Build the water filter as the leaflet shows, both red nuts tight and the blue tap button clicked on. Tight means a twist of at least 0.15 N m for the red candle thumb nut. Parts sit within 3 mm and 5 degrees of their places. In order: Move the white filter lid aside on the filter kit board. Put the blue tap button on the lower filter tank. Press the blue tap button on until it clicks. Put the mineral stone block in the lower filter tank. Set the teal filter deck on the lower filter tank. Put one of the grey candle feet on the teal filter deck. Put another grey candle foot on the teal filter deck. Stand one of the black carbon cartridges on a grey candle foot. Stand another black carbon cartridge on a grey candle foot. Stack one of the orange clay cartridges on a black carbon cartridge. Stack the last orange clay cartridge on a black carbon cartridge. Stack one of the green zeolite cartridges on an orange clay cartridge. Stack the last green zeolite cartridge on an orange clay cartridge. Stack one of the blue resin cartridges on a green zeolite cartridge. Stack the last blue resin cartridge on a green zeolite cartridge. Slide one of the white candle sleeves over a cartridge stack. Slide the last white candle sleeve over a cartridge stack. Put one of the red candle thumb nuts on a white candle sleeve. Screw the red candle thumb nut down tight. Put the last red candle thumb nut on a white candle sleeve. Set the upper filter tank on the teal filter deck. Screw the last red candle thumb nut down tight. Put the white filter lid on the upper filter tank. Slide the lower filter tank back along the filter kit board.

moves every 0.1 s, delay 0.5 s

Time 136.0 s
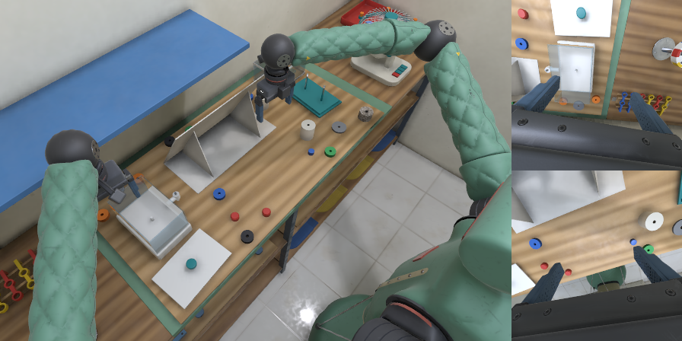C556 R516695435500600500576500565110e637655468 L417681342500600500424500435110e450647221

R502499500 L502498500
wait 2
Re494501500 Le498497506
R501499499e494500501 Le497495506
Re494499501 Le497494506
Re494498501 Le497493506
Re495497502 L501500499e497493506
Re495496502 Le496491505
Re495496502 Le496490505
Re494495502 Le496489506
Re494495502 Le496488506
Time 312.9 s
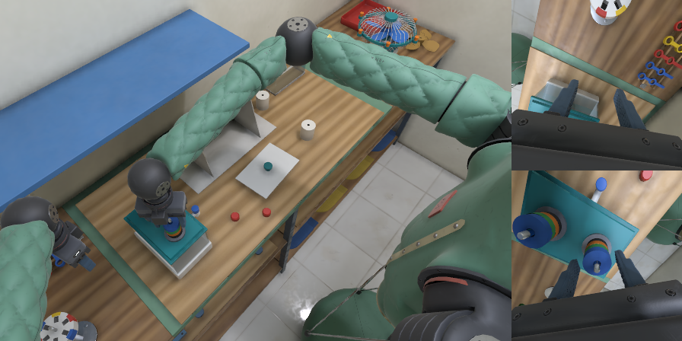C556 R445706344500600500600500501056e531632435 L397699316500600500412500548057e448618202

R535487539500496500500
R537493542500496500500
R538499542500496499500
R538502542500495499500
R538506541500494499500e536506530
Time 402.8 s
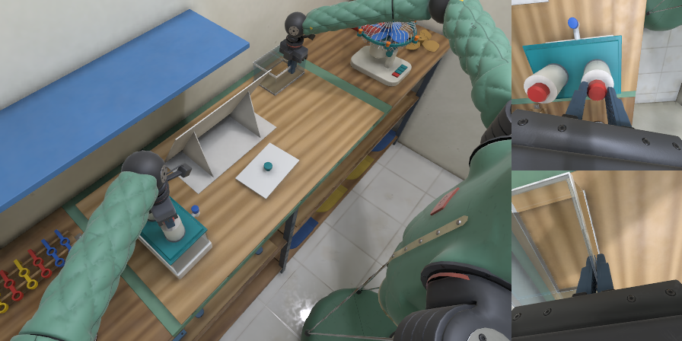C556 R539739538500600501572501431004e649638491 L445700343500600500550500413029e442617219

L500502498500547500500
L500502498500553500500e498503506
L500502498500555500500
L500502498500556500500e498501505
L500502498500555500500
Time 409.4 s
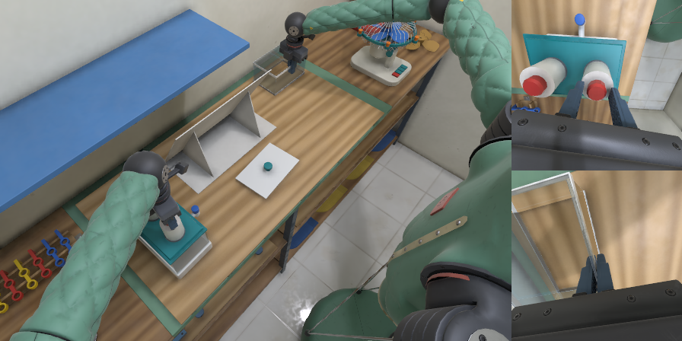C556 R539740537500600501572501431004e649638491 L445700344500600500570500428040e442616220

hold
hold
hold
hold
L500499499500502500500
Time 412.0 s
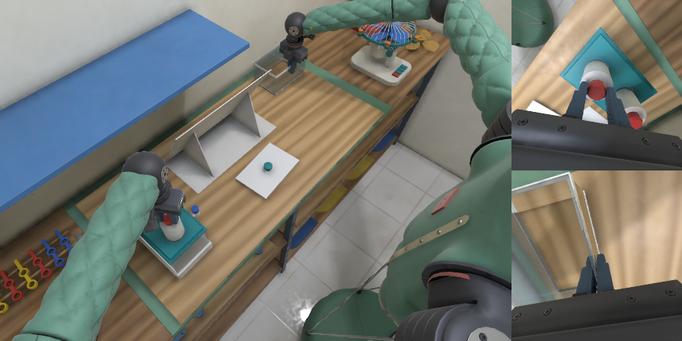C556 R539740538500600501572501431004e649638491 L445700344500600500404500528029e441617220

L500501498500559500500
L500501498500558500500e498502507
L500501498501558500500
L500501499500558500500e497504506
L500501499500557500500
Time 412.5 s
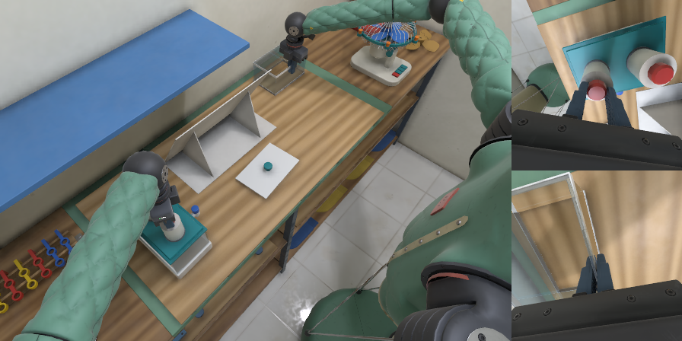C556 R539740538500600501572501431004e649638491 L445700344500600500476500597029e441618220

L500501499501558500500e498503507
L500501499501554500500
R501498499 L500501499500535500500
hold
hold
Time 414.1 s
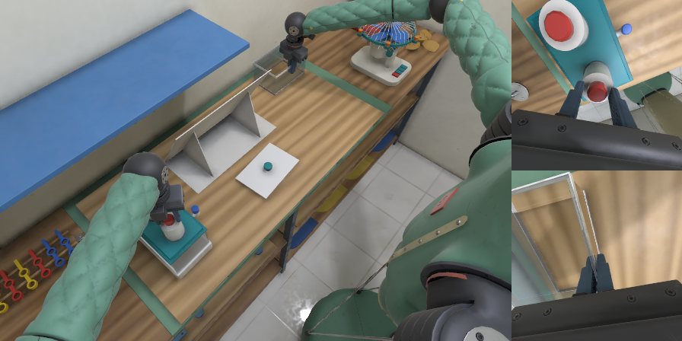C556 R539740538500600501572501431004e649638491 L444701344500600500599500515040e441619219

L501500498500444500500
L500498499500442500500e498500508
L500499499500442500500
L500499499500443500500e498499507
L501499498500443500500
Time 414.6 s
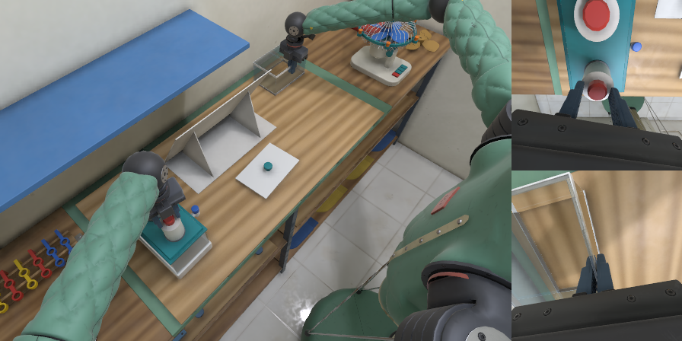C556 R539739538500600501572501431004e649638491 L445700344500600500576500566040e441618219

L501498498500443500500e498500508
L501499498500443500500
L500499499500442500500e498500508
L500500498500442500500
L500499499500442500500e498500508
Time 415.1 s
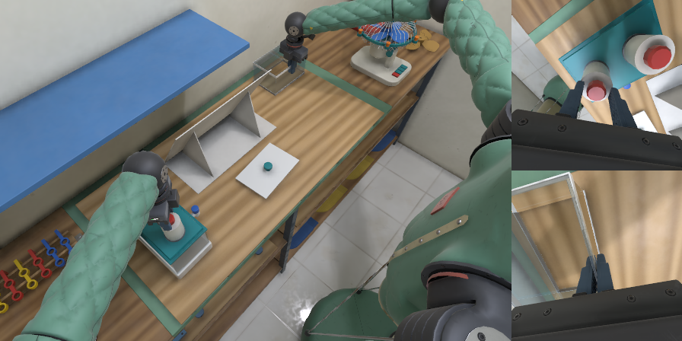C556 R539740538500600501572501431004e649638491 L445701344500600500483500599040e441618220

L500498498500442500500
L500498499500442500500e498499507
L501499498500444500500
L501499499500442500500e498499507
L501499498500442500500
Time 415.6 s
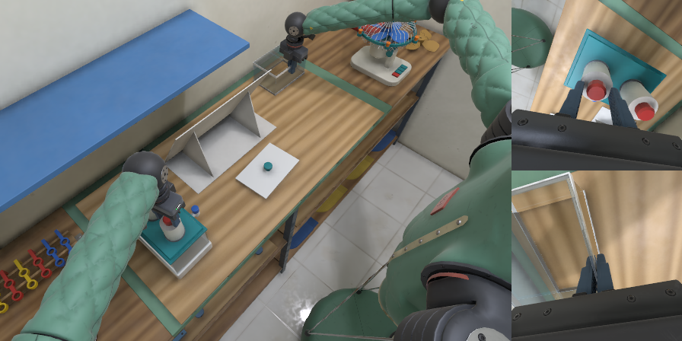C556 R539740538500600501572501431004e649638491 L445700344500600500406500535040e441617220

L500499499500442500500e498499507
L500499498500442500500
L500499499500443500500e498499507
L501499498500443500500
L501499498501443500500e498501505
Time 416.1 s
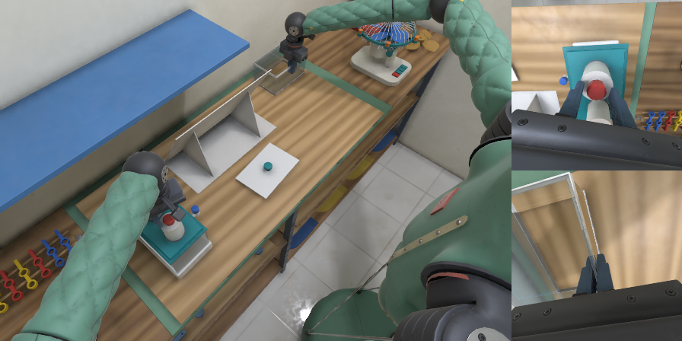C556 R539740538500600501572501431004e649638491 L445700344500600500422500437040e442617220

L500499498501442500500
L500499498500443500500e498499508
L500500498500456500500
L501498499500478500500
hold
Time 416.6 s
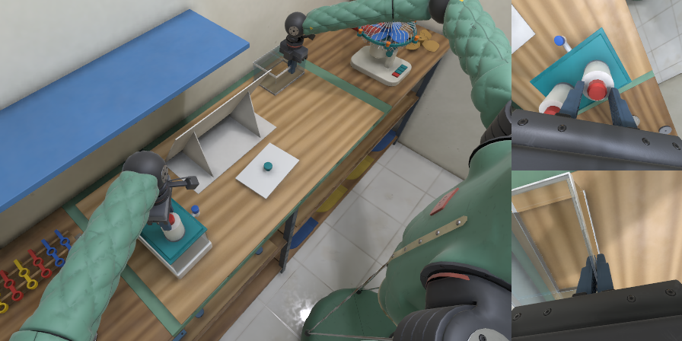C556 R539739538500600501572501431004e649638491 L445700344500600500514500401040e442616220

hold
L500499498500500500477
hold
hold
hold
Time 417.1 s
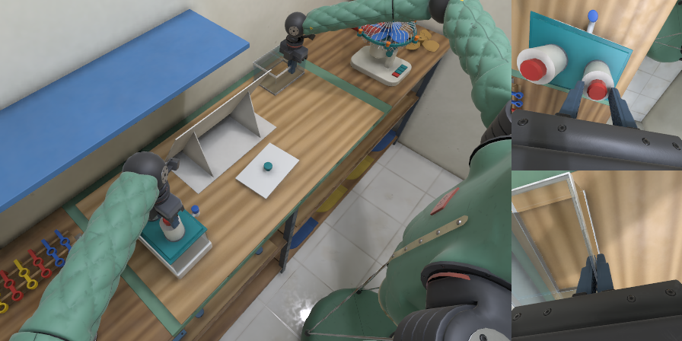C556 R539739538500600501572501431004e649638491 L445700344500600500582500443040e442615220

hold
hold
L500500499500504500500
L500501499500512500500
L500502499501526500500
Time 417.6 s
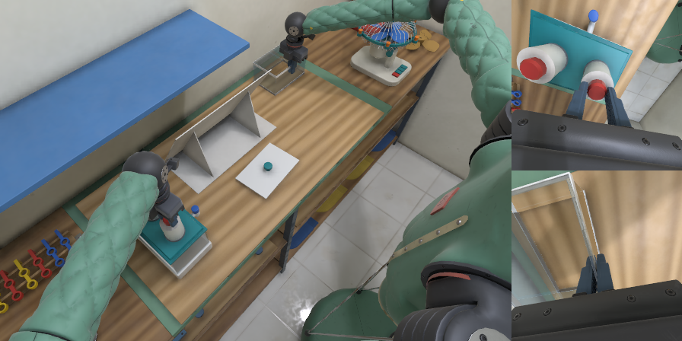C556 R539740538500600501572501431004e649638491 L445700344500600500583500444028e442615220

L500502499500542500500e498502507
L500502499500553500500
L500502499500557500500e498502507
L501502499500558500500
L501502498500559500500e498502506
L501502498500558500500
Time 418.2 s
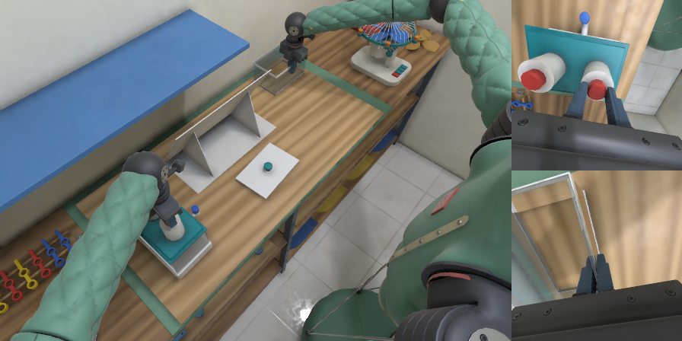C556 R539739538500600501572501431004e649638491 L445700344500600500565500424028e442616220

L501502498500559500500e497505506
L500502498500558500500
L500502498500559500500e498501507
L500502498500559500500
L500502498500559500500
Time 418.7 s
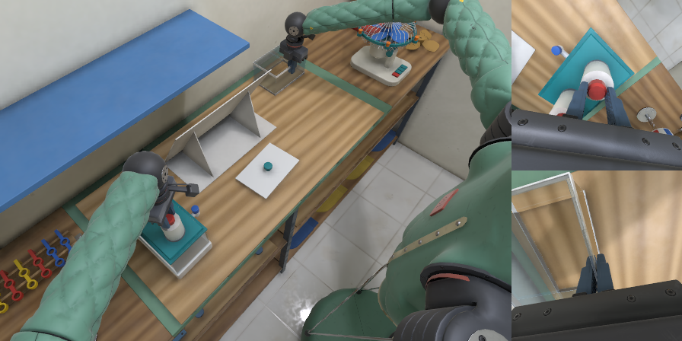C556 R539740538500600501572501431004e649639491 L445700344500600500469500405028e442616220

L500502498500557500500e498502506
L500502498500558500500
L500502498500558500500
L500502498500558500500e497505507
L500502498500559500500
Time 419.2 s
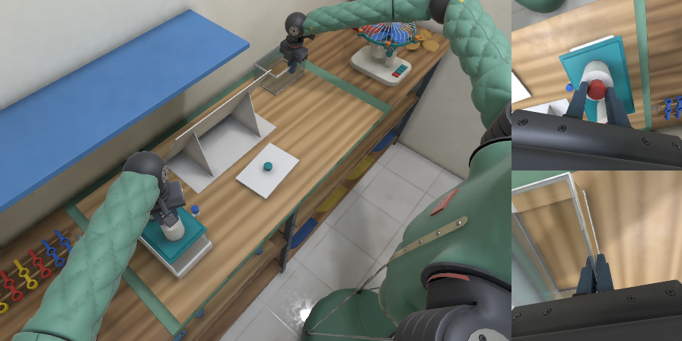C556 R539739538500600501572501431004e649638491 L445700344500600500402500478028e442617220

L500502498500557500500e498500507
L500502498500558500500
L499502498500559500500e498503507
L499502498500559500500
L499502498500557501500e498502507
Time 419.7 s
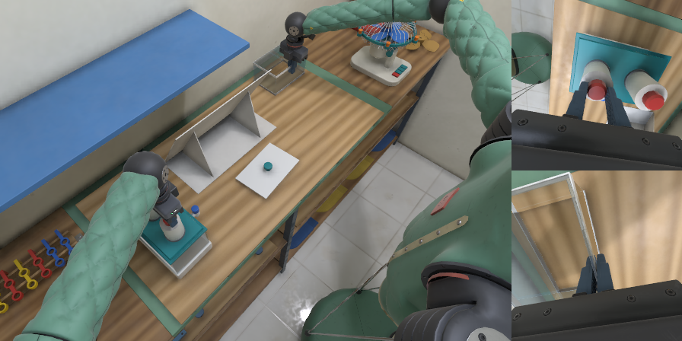C556 R539739538500600501572500431004e649638491 L445701344500600500432500573028e441618220

L499501498500558501500
L500501499500557500500e498501508
L500501499500559500500
L500501499500559500500e497504507
L500501499500546500500
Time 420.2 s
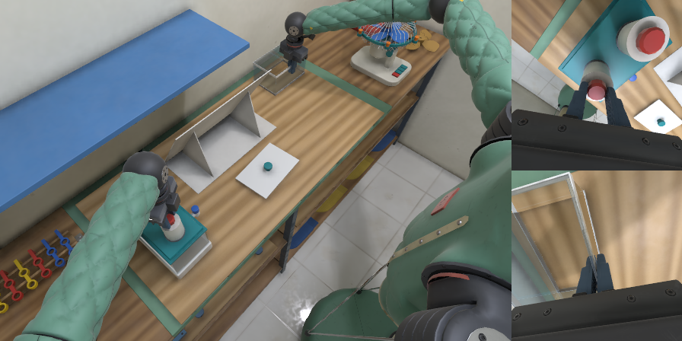C556 R539740538500600501572501431004e649638491 L445701344500600500529500596028e441618220

L500501499501523500500
hold
hold
L500501499500500500500
L500501499500500500512
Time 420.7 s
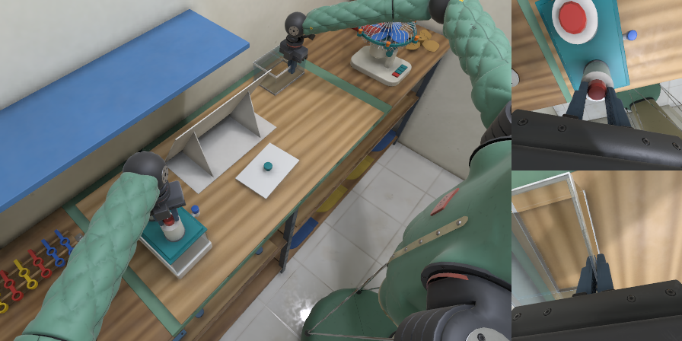C556 R539739538500600500572500431004e649638491 L445701344500600500597500525028e441618220

hold
hold
hold
L500498499500496500500
L501496498500488500500e499497505
L501496498500474500500e499497505
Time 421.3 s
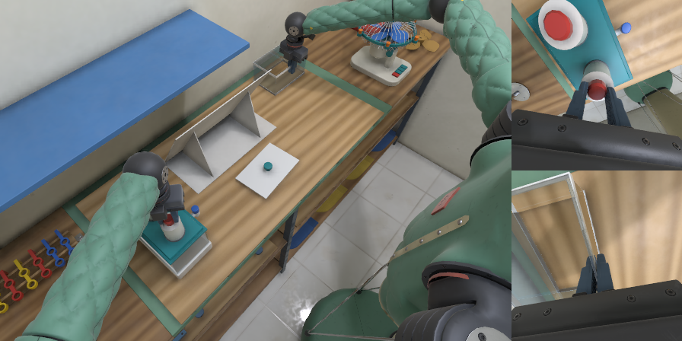C556 R539740538500600501572501431004e649638491 L445701344500600500599500514028e441619219

L501497498500458500500e498501507
L500498499500447500500
L500500499500444500500e498499506
L500501498500442500500
L500498499500442501500
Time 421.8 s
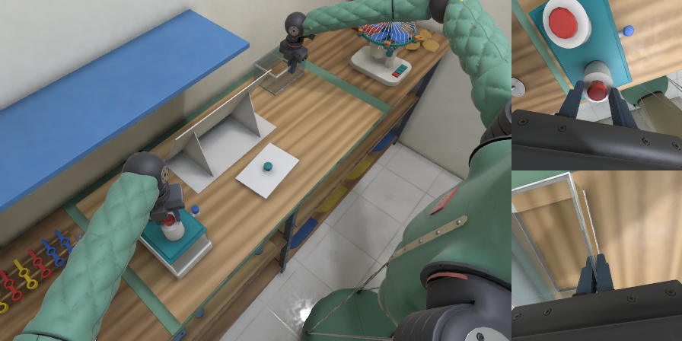C556 R539740538500600501572501431004e649638491 L445701344500600500597500525040e441618220

L501498499500443500500e498499506
L501499498500443500500
L500499498500443500500
L500499498500442500500e498500507
L500499499500442500500
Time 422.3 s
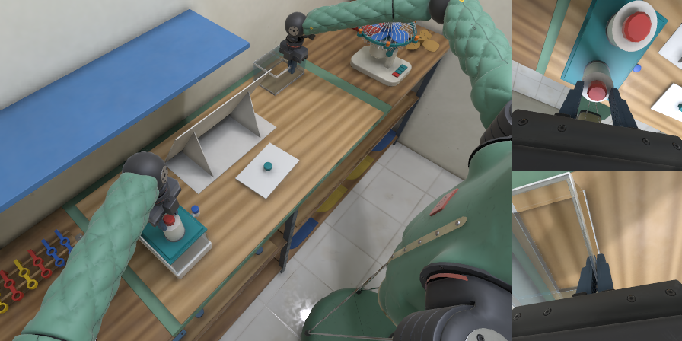C556 R539739538500600501572501431004e649638491 L445701344500600500534500594040e442618220

L501499499500443500500e498499508
L501500498500442500500
L500498498500442500500e498500507
L500499498500443500500
L500499499500443500500e498499507
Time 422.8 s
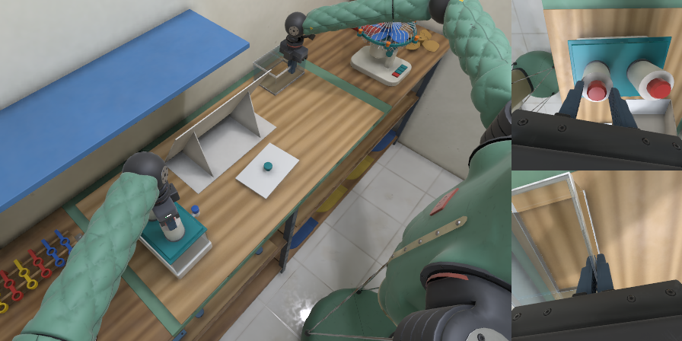C556 R539739538500600501572501431004e649638491 L444701344500600500437500577040e442617220

L501500499500443500500
L501498499501443500500
L501499498501442500500e498501506
L500499498500441500500
L500499499500443500500e498497509
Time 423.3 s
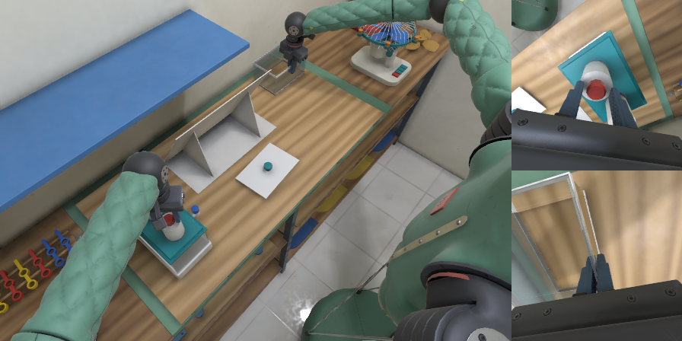C556 R539739538500600501572501431004e649638491 L445701344500600500401500484040e442617220

L500500498500443500500
L500498498500444500500
L500498498500442500500e498500506
L501499498501442500500
L501499499501442500500e498499507
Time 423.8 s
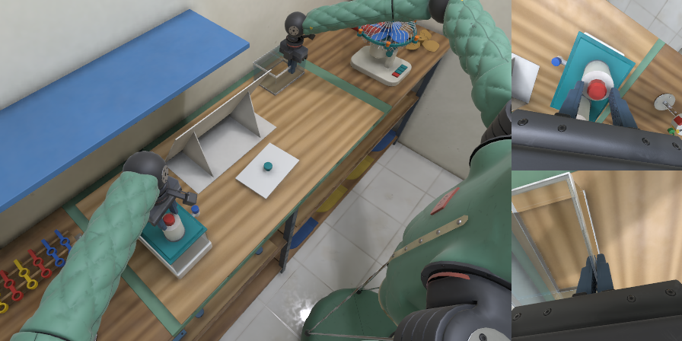C556 R539739538500600501572501431004e649638491 L445701344500600500465500406040e442616220

L501499499500455500500
L500498499500477500500
hold
hold
L500499498500500500477
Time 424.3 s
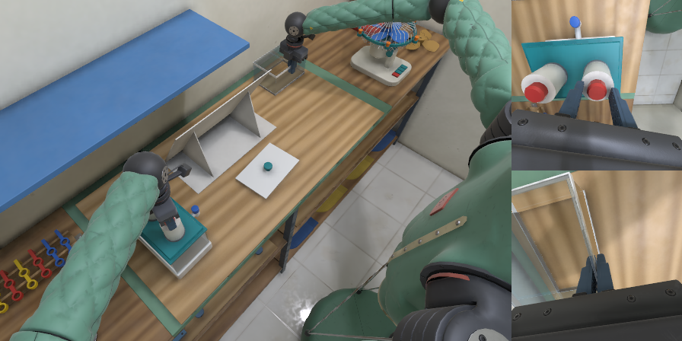C556 R539740538500600501572501431004e649638491 L445701344500600500562500422040e442615220

hold
hold
hold
L500500499500505500500
L500501499500512500500
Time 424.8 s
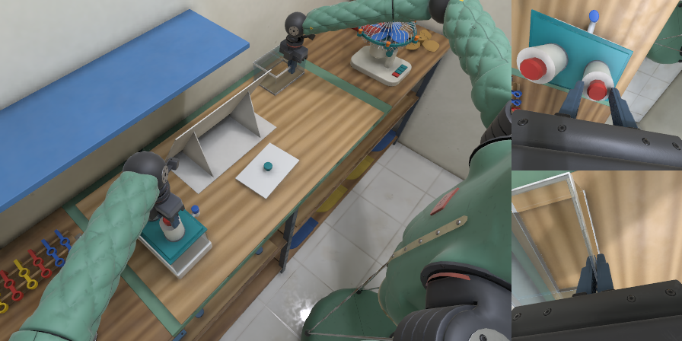C556 R539740538500600501572501431004e649638491 L445701344500600500583500444040e442615220

L500502499500525500500
L500502499500542500500e498502508
L501502499500554500500
L501502499500558500500e498502506
L501502498500557500500
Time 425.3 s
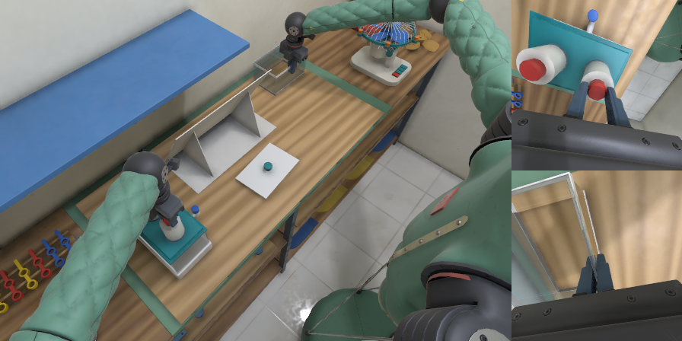C556 R539739538500600501572501431004e649638491 L445701344500600500580500440028e442615220

L501502498500558500500e497505506
L501502498500559500500e497505507
L501502498500558500500
L501502498500558500500e498504507
L500502498500557500500
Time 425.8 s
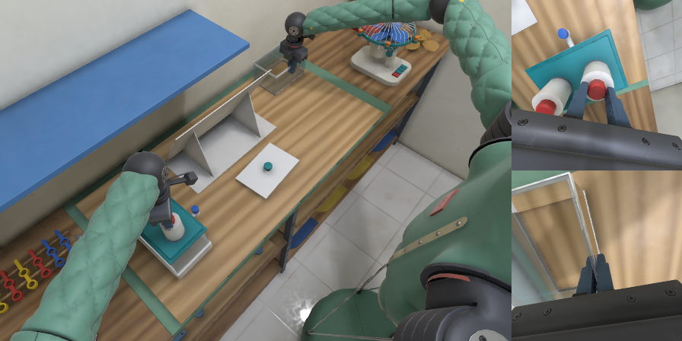C556 R539739538500600501572501431004e649639491 L445701344500600500511500401028e442616220

L500502498500557500500e498503507
L500502498500557500500
L500502498500558500500e498502507
L500502498500558500500
L500502498500558500500e498503507
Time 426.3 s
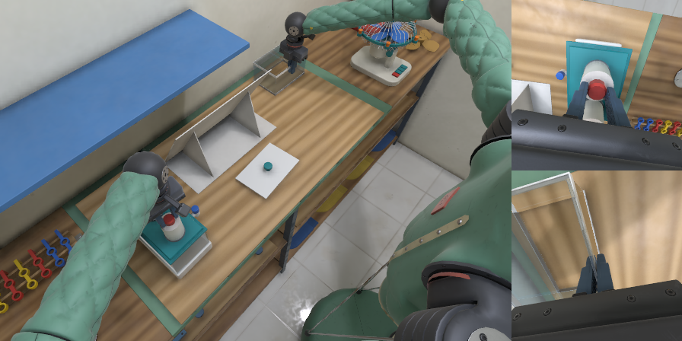C556 R539740538500600501572501431004e649638491 L445701344500600500419500441028e441616220

L500502498500558500500
L500502498500558500500e498501507
L500502498500558500500
L499502498500557500500
L499502498500559500500e497505506
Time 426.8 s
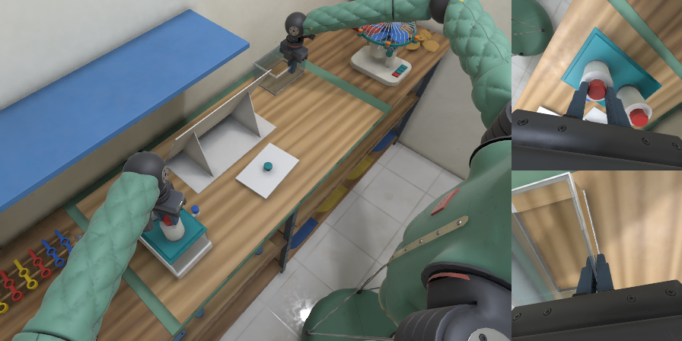C556 R539740538500600501572501431004e649638491 L445701344500600500408500539028e441617220

L499502498500558500500
L499502498500559501500e498500506
L499502498500558500500
L500502499500559500500e498501508
L500501499500559500500
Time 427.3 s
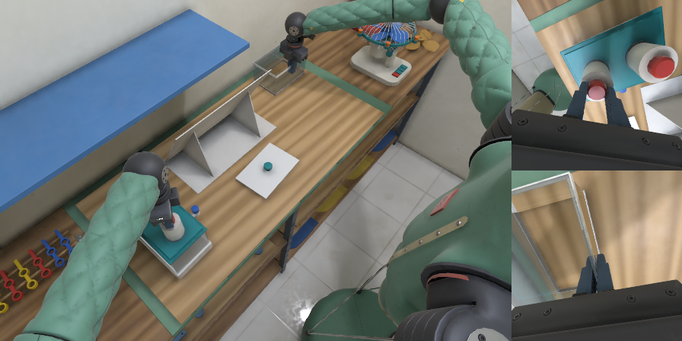C556 R539739538500600501572501431004e649638491 L445701344500600500486500599028e441618220

L500501499501557500500
L500501499501546500500e498504506
L500501499501523500500
hold
hold
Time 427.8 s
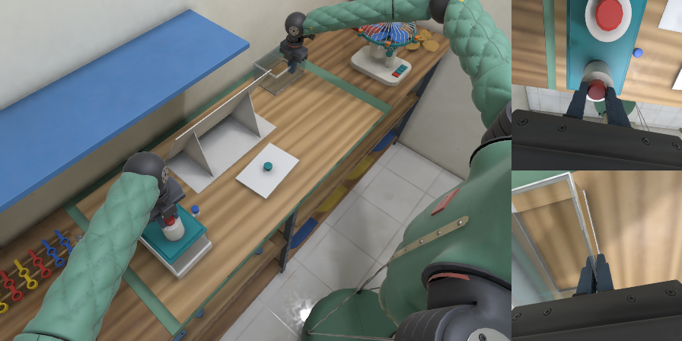C556 R539739538500600501572500431004e649638491 L445701344500600500579500561028e441618220

L500501499500500500512
hold
hold
hold
L501499498501499500500
L501498498501493500500
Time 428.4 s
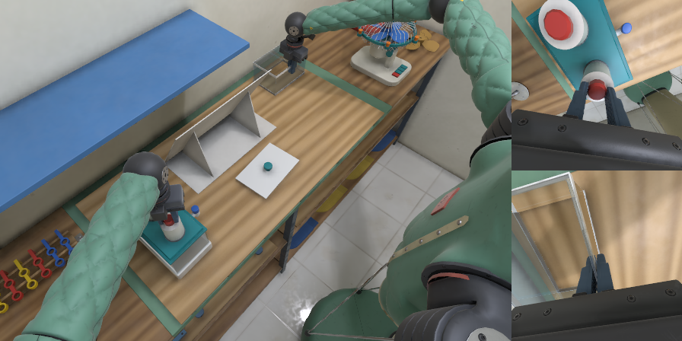C556 R539740538500600501572501431004e649638491 L445701344500600500599500515028e441618220

L501497498500483500500
L500497499500466500500e498499508
L500498499500452500500
L500499499500444500500e498500507
L500499498500442500500
